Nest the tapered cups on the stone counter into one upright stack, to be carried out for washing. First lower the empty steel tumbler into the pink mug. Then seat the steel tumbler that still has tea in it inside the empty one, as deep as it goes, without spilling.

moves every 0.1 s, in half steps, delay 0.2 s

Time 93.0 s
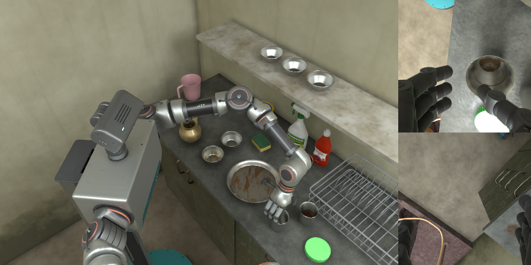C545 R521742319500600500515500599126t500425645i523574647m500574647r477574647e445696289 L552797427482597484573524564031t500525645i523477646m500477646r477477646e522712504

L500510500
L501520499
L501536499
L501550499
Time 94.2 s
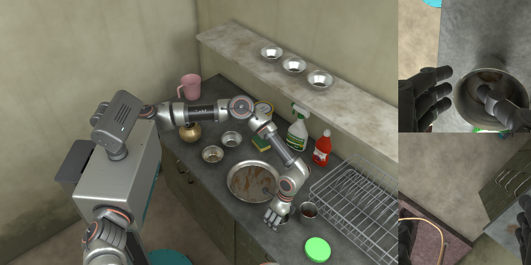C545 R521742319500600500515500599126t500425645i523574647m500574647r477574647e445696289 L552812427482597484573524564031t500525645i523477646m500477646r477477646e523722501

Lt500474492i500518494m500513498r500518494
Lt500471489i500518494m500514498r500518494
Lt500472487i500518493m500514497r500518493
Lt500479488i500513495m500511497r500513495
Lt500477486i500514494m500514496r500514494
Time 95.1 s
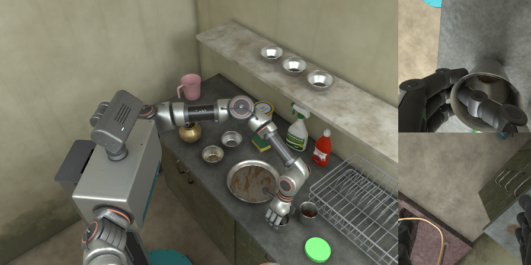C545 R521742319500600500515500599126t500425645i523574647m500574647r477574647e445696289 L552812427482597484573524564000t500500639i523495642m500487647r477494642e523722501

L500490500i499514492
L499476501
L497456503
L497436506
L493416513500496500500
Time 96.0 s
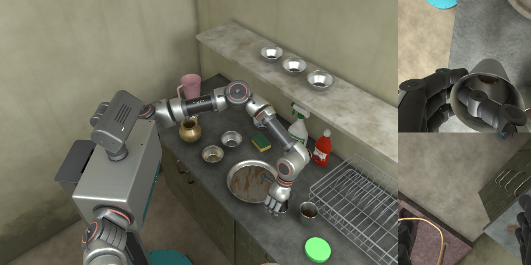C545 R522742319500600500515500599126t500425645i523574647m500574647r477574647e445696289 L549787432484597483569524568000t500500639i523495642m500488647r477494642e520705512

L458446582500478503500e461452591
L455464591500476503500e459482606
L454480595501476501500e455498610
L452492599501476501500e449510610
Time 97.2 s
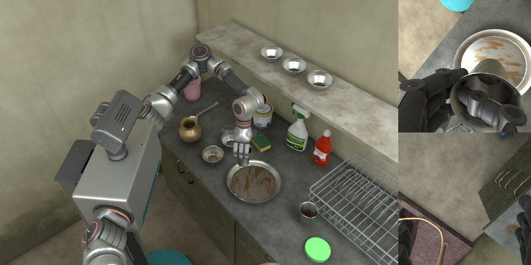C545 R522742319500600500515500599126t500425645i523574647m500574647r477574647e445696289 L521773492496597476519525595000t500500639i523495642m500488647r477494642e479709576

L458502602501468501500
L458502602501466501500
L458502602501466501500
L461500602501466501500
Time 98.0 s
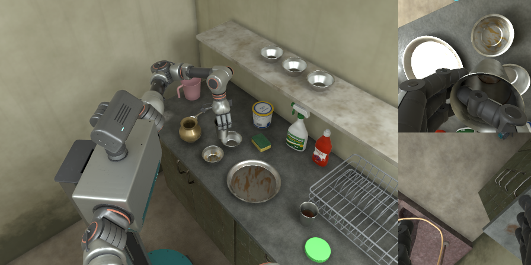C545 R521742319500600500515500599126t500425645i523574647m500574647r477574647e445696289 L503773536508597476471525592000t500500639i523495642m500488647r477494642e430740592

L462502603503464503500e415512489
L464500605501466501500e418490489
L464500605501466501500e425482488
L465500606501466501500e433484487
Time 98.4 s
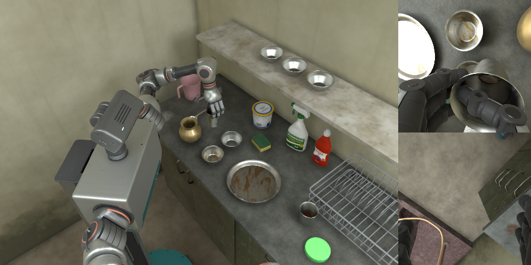C545 R521742319500600500515500599126t500425645i523574647m500574647r477574647e445696289 L495774559514597479448525582000t500500639i523495642m500488647r477494642e411746589

L466500605501466501500e442476487
L466500605501466501500
L468500606503468500500
L469500605503468500500
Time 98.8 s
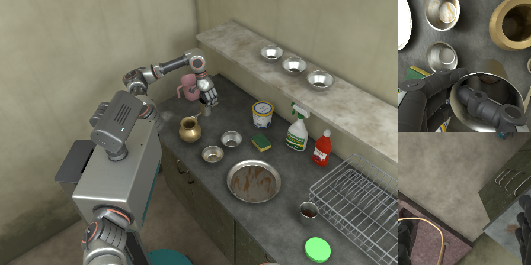C545 R521741319500600500515500599126t500425645i523574647m500574647r477574647e445696289 L488773581518597482429525566000t500500639i523495642m500488647r477494642e398742586

L469500605501468501500e483496494
L471500606501470501500e492498497
L471502606503470500500e496498499
L471500606503470500500e503490503
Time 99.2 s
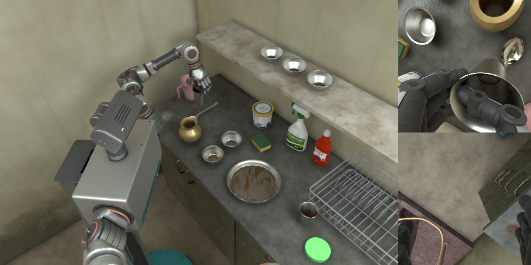C545 R521742319500600500515500599126t500425645i523574647m500574647r477574647e445696289 L481773604521597487416525548000t500500639i523495642m500488647r477494642e394741584

L471500606501472501500e513490507
L473500606503474503500e517486508
L473500606504474501500e523484511
L475500608503474500500e531484514
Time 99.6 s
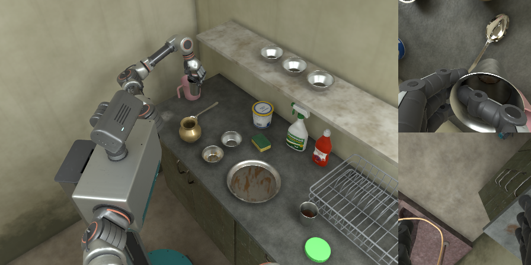C545 R521742319500600500515500599126t500425645i523574647m500574647r477574647e445696289 L475774627523597492408525529000t500500639i523495642m500488647r477494642e396739585

L476500606501476501500
L476500600501478501500
L479500595503482500500
L483500579504486501500
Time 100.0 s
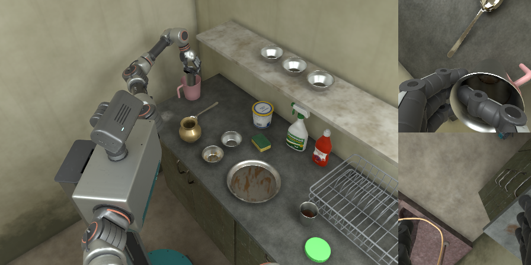C545 R521742319500600500515500599126t500425645i523574647m500574647r477574647e445696289 L469774650524597495404525512000t500500639i523495642m500488647r477494642e404735589

L487500561504488501500
L493500541504492501500
L496500527503496503500
L499498513501498501500
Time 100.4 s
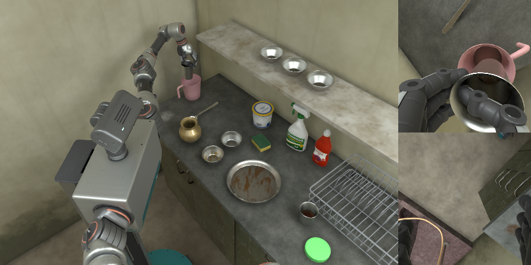C545 R522742319500600500515500599126t500425645i523574647m500574647r477574647e445696289 L466774663525597498403525504000t500500639i523495642m500488647r477494642e414730591

hold
L501500501
hold
L500500500
hold
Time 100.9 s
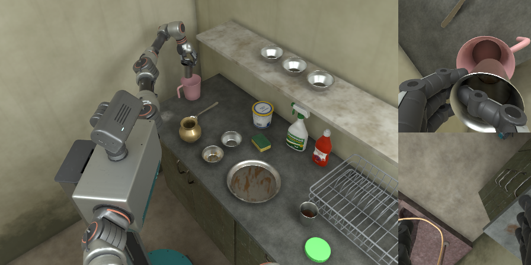C545 R521742319500600500515500599126t500425645i523574647m500574647r477574647e445696289 L466774665524597499403524503000t500500639i523495642m500488647r477494642e416730592

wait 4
L499510499
L497522497
L496542499500500497500
L496560499501500496500e486542494
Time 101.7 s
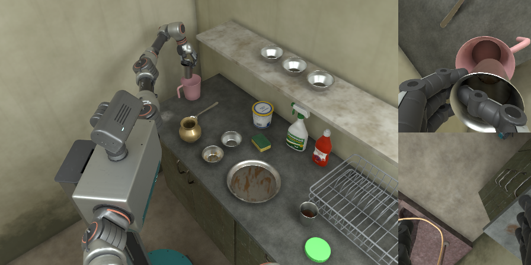C545 R522742319500600500515500599126t500425645i523574647m500574647r477574647e445696289 L466776665524597499403524503000t500500639i523495642m500488647r477494642e415731591

L496572499503500494500
L499578499501500493500
L496578499
L499572499
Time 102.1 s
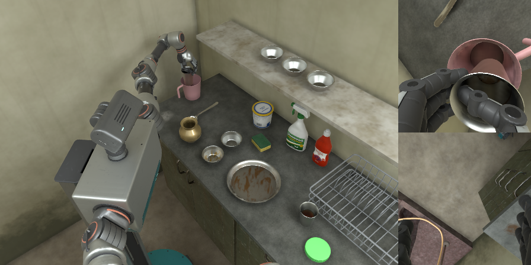C545 R521742319500600500515500599126t500425645i523574647m500574647r477574647e445696289 L465791665528596500404528503000t500500639i523495642m500488647r477494642e412740590

L499562499501500499500
L500552500
L500542500
L500532500
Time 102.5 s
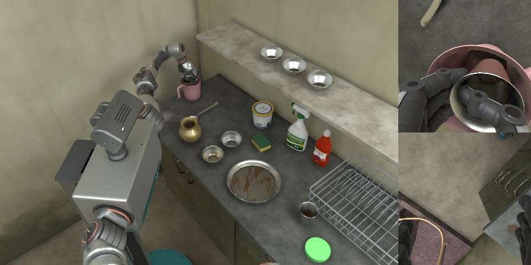C545 R522742319500600500515500599126t500425645i523574647m500574647r477574647e445696289 L465806664529596501404529503000t500500639i523495642m500488647r477494642e413747589

L499522501
L500512500
hold
L499502499
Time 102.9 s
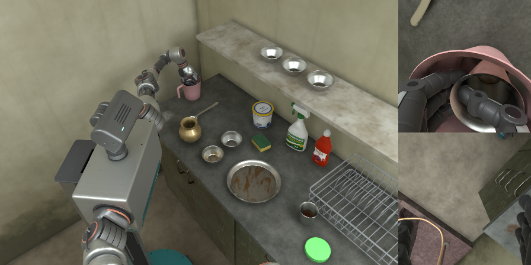C545 R521742319500600500515500599126t500425645i523574647m500574647r477574647e445696289 L465811664529596501404529504000t500500639i523495642m500488647r477494642e414749588

hold
L499502501
hold
Lt500496498i500498502m500498500r500501500
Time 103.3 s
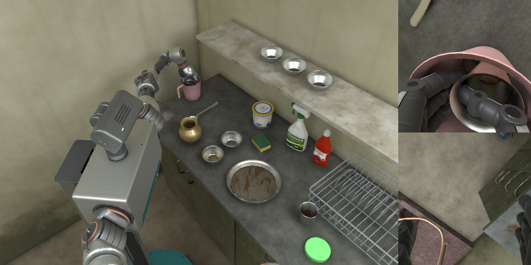C545 R521742319500600500515500599126t500425645i523574647m500574647r477574647e445696289 L465811664529596501404529504000t500500639i523495642m500488647r477494642e414749588

Lt500521504i500496503m500496500
Li500495504m500495500r500501500
Lt500521503i500497502r500503499
Lt500515502i500500499m500501500r500501499
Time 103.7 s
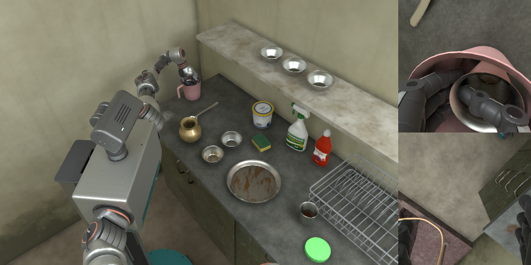C545 R521742319500600500515500599126t500425645i523574647m500574647r477574647e445696289 L465811664529596501404529503009t500511641i523492645m500484647r477494643e414749588

Lt500510501i500500498
Lt500504500i500497498m500503500
Lt500497499i500493500
Lt500490498i500488502
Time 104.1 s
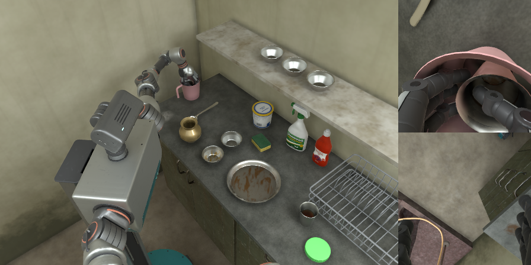C545 R521742319500600500515500599126t500425645i523574647m500574647r477574647e445696289 L465811664529596501404529503017t500520643i523499641m500485647r477495642e414749588

Li500485505
Lt500493499i500482507
hold
hold
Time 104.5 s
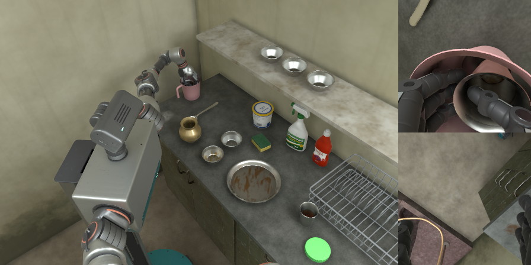C545 R521742319500600500515500599126t500425645i523574647m500574647r477574647e445696289 L465811664529596501404529503007t500510641i523489643m500486647r477495642e414749588

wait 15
Li500500501
Li500509501
hold
hold
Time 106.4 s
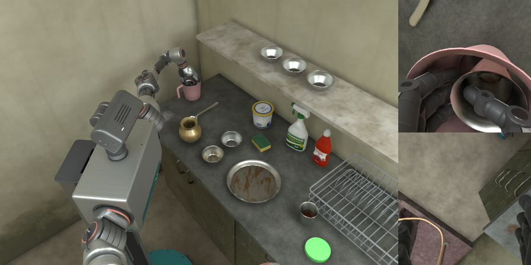C545 R521742319500600500515500599126t500425645i523574647m500574647r477574647e445696289 L465811664529596501404529503005t500508640i523486647m500486647r477494642e414749588

hold
hold
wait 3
L504492499
L508480500
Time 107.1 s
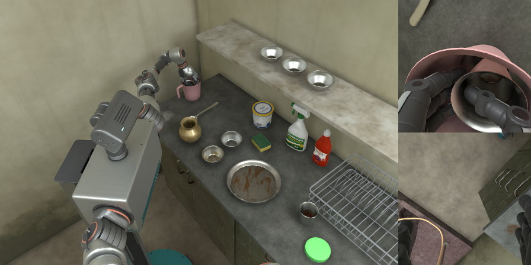C545 R521742319500600500515500599126t500425645i523574647m500574647r477574647e445696289 L465811664529596501404529503005t500509641i523494647m500486647r477494642e414749588

L507458499r500499501
L504436496r500499502e490480504
L506418486500502500500
L511412469500504500500r500500502
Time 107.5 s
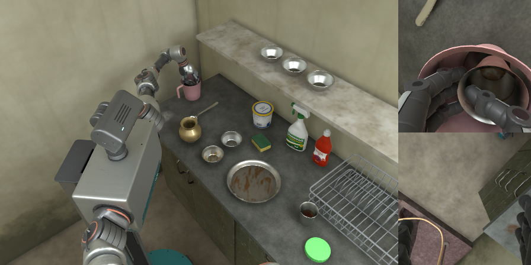C545 R522742319500600500515500599126t500425645i523574647m500574647r477574647e445696289 L466805664529596501404529503006t500509641i523494647m500486647r477494642e412746589

L521428442500508500500m500500499
L529448419499512501500r500501501
L534466407497516500500e456508485
L538482402499516499500m500499500e466518486
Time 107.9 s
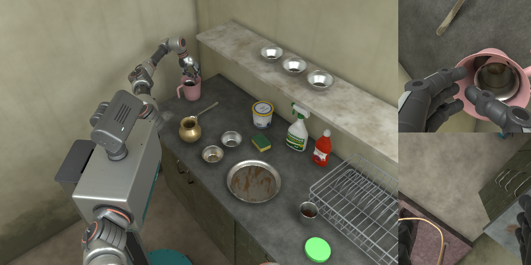C545 R521742319500600500515500599126t500425645i523574647m500574647r477574647e445696289 L469788655529596500405529508005t500509641i523494647m500486647r477493645e403741588

L541494399499516499500e473518487
L539498398497518500500e482516490
L539502398497520500500
L542502398497520500500
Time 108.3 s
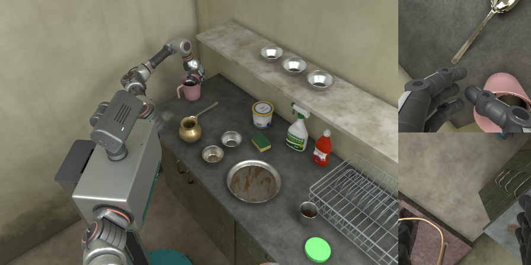C545 R521742319500600500515500599126t500425645i523574647m500574647r477574647e445696289 L478784634528596498406528519006t500509641i523494647m500486646r477494645e397745585

R500500500 L542502398497520500500e501508499
L544502399497522500500e507508501
L544502399499522501500e513504504
L544502399499522501500e523498508
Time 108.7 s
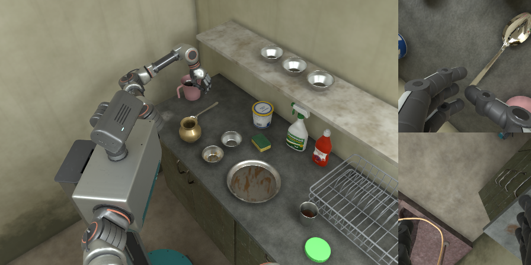C545 R521742319500600500515500599126t500425645i523574647m500574647r477574647e445696289 L486784612527596493410528533006t500509641i523494647m500486647r477494645e396746584

L544502399497522500500e527498510
L545502401497524500500e535496513
L548500401497524500500e542496514
L548500401499524499500e550490515
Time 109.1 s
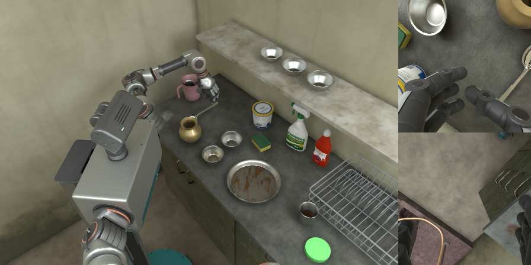C545 R521742319500600500515500599126t500425645i523574647m500574647r477574647e445696289 L495784590525596489416527547006t500509641i523494647m500486647r477494645e402745586

L546500402500524500500e554484517
L546502402499524501500e565480517
L546500402499524501500e572476515
L548500404497524500500
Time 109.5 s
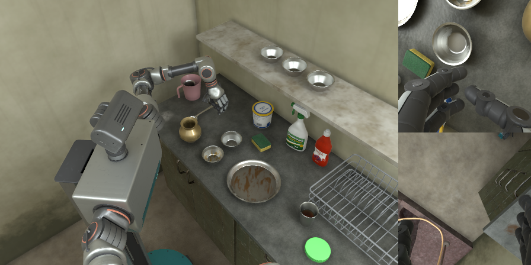C545 R521742319500600500515500599126t500425645i523574647m500574647r477574647e445696289 L506784568522596486426526561006t500509641i523494647m500485647r477494645e414742590

L551500404499524499500
L551500404500524500500
L551500404499524501500
L551500404499524501500
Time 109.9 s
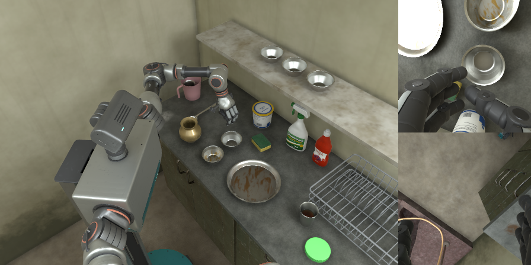C545 R521742319500600500515500599126t500425645i523574647m500574647r477574647e445696289 L516784547519597482438526574006t500509641i523494647m500485647r477494645e433734592

L551500406499524499500
L551500406499524499500
L553498406500524500500
L553498406500524500500e605456457
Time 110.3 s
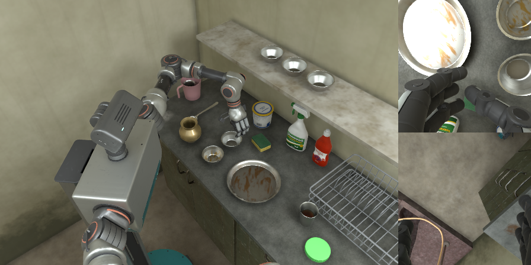C545 R522742319500600500515500599126t500425645i523574647m500574647r477574647e445696289 L527784526514597479452525584006t500509641i523494647m500485647r477494645e457725589

L553500406499524499500e602464449
L555498408499524499500e597472442
L553500406500522500500e595474433
L555500408500522500500
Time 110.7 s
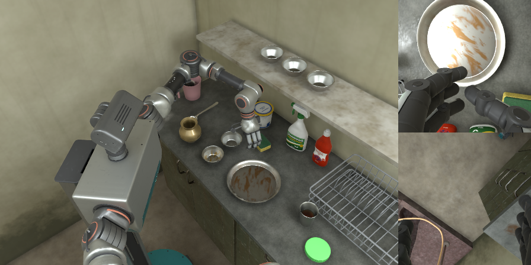C545 R522741319500600500515500599126t500425645i523574647m500574647r477574647e445696289 L539784505509597477468525591006t500509641i523494647m500485647r477494645e480717577

L555498408500522500500
L556500409500522500500
L556500409499520499500
L556500409499520499500
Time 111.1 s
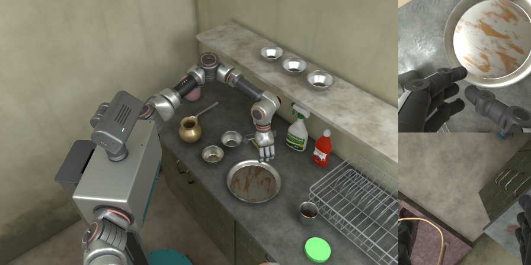C545 R521742319500600500515500599126t500425645i523574647m500574647r477574647e445696289 L551784485504597476484524596006t500509641i523494647m500485647r477494645e499713560

L558500411500520500500
L559500409499518499500
L559500409500518497500
L559502412501518499500
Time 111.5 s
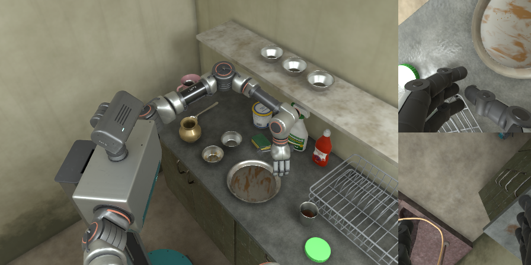C545 R521742319500600500515500599126t500425645i523574647m500574647r477574647e445696289 L563784465500597476499524597006t500509641i523494647m500485647r477494645e513715540

L562504412500516500500
L561512414499516499500
L555524422500514497500
L549538433500512497500
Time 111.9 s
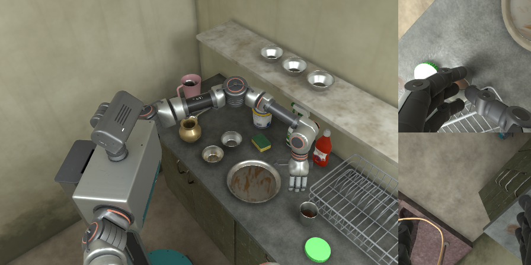C545 R521742319500600500515500599126t500425645i523574647m500574647r477574647e445696289 L576785445496597476512524596006t500509641i523494647m500485647r477494645e521720514

L537546455500510497500
L521548476501506499500
L510538493501504499500
L503526500
